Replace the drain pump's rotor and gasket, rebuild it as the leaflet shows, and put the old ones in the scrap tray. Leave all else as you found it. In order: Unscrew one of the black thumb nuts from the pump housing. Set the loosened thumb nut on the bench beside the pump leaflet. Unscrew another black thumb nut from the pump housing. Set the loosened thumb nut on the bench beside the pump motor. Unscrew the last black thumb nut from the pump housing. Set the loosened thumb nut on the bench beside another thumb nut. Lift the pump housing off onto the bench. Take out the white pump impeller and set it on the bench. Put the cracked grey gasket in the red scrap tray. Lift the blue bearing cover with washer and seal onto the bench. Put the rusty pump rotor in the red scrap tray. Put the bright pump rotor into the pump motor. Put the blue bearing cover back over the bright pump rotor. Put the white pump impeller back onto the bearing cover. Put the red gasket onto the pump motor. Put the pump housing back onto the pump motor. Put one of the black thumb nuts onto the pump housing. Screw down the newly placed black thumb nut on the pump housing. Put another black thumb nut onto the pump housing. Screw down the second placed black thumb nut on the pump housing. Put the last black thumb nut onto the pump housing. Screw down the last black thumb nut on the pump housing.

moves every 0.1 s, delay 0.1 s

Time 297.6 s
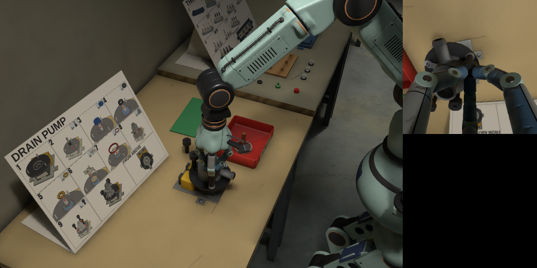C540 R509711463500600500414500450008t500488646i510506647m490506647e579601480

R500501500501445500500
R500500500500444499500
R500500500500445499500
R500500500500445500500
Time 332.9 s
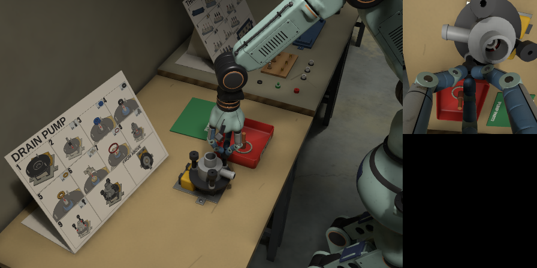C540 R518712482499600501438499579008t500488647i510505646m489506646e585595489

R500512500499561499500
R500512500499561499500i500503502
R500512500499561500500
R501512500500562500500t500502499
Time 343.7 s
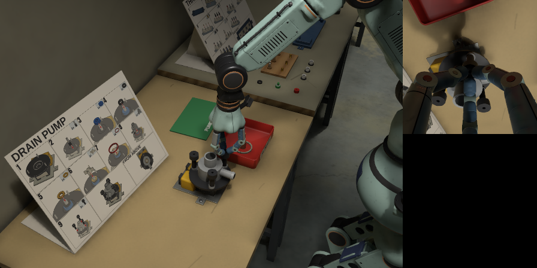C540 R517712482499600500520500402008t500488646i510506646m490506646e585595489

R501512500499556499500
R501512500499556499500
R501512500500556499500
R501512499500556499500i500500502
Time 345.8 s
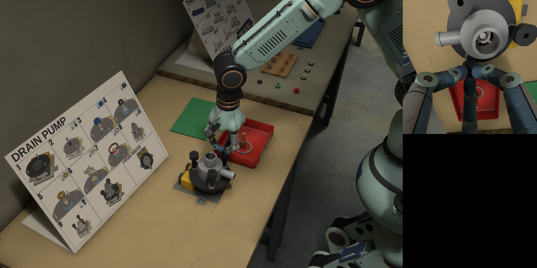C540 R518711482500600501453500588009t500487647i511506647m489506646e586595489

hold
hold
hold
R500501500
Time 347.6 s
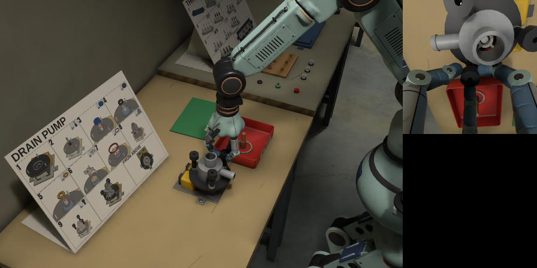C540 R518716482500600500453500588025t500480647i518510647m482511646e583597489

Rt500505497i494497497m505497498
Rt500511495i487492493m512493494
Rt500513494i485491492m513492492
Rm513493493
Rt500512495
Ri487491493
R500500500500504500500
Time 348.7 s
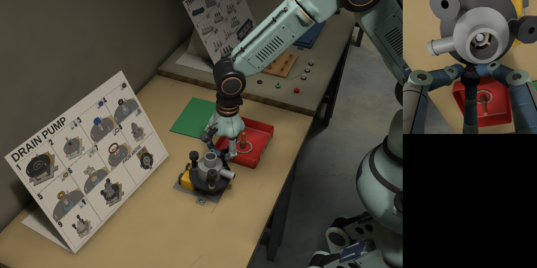C540 R518717482500600500469500595021t500482647i517508646m485511646e583597489

R500500500500519500500t500512495i484494492m511490493
R499500500501518500500t500514494i481494491m512488492
R499499500501518500500t500515493i479493490m513486491
R500499500500516500500t500516492i478493489m514486490
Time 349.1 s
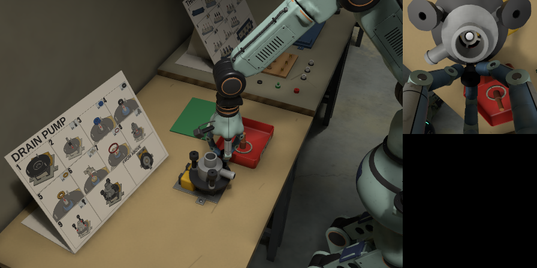C540 R518717482500600500496500600021t500483647i518507646m485512646e583597489

R500500500500512500500m514485490
R500500500500508500500
R500499500500506500500
R500499501500506500500
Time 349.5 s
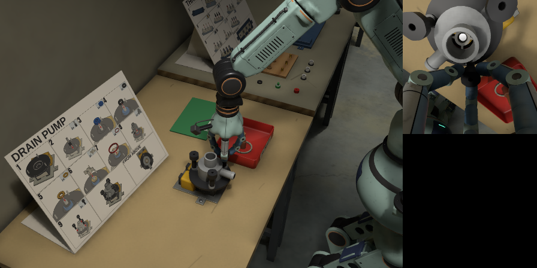C540 R518717482500600500512500599021t500483646i517508646m485511646e583597489

R500500500500498500500i477494489m513484490
hold
hold
hold
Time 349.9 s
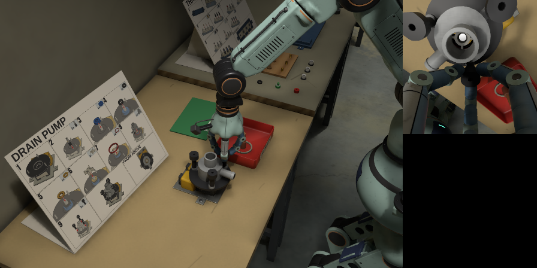C540 R518717482500600500511500599021t500483646i517508646m485511646e583597489

hold
Rt500508497i488497495m507492496
Rt500499500i499500500m501500500
Rt500498500i502501500m498501500
Rt500496500i503502500m496502500
Rt500492500i506505500m492503500
Rt500492499m492502500
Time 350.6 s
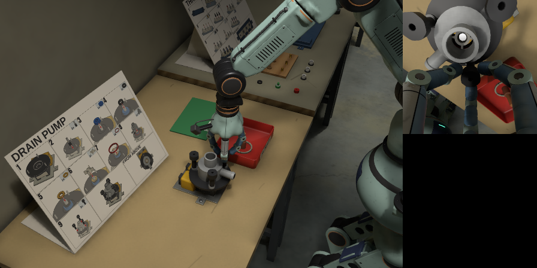C540 R518717482500600500511500599027t500479647i520510647m482513646e583597489

Rt500495500i503503500m496501501
hold
R500495500m500499500
R500487500
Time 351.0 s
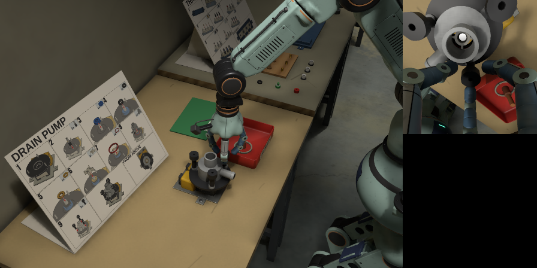C540 R518716482500600500512500599039t500473647i524513647m477514647e583597489

R501476500
R503467501
R508463502
R515465504
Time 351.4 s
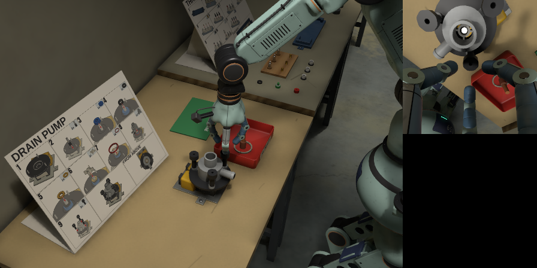C540 R519705482500600500512500599038t500473647i524513647m477513646e589593489

R526468507
R538472511
R545476513
R547478513
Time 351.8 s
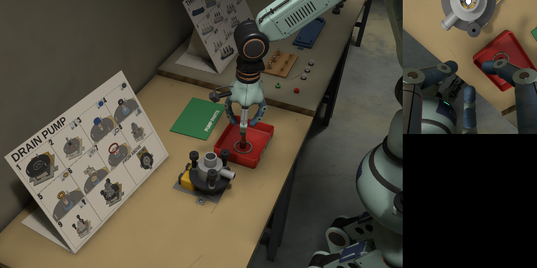C540 R534690487499600500512500599038t500473647i524513647m477513646e609582492

R539482510
R528488508
R516493505
R506497502
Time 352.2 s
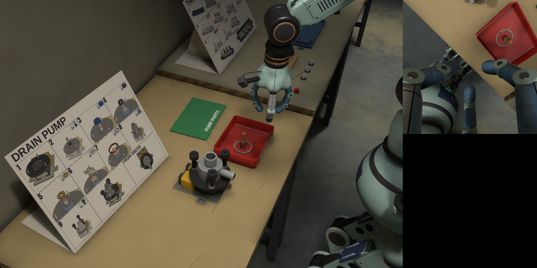C540 R547685490499600500512500599038t500473647i524513647m477513646e621578493

hold
hold
hold
hold
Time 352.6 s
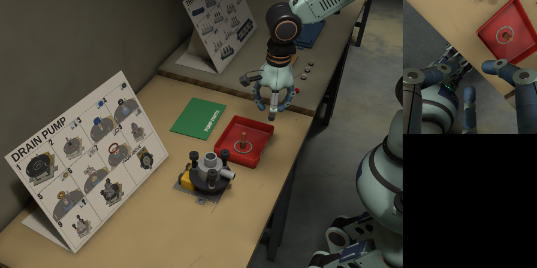C540 R548684490500600500512500599038t500473647i524513647m477513646e623578493

hold
hold
hold
hold
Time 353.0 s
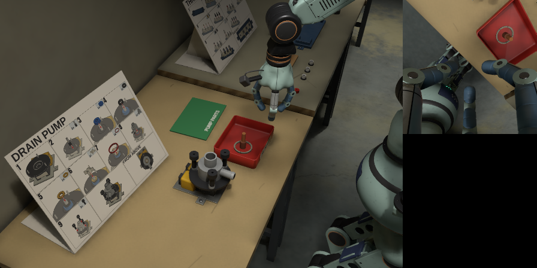C540 R548684490500600500512500599038t500473647i524513647m477513646e623578493

hold
hold
hold
hold
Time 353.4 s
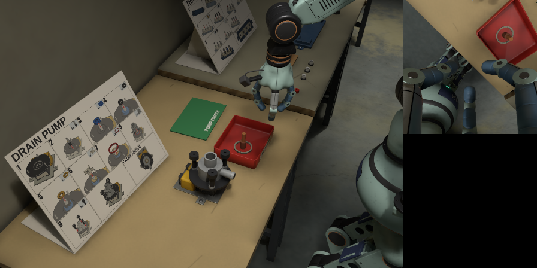C540 R548684490500600500512500599038t500473647i524513647m477513646e623578493

done
